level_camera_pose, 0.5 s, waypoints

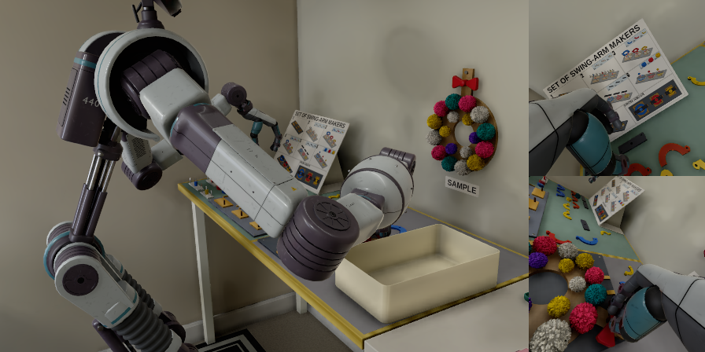R 308 570 1296, -1 100 0, 21 0 98, 1, tips 21 47 153, 34 68 154, 9 67 153. L -15 468 1924, 0 100 0, -89 0 -45, 49, tips 21 -23 153, 33 -93 155, 9 -93 154. Base. Camera 620, -1 29 96, 100 5 0
R577642574499600500521500598001t500500500i500500500m500500500 L496617731500600500411500455049t500500500i500500500m500500500 B500500500

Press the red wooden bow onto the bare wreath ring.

R576630575499600500515500599003t500499500i500501500m500502501 L496617731500600500411500455050
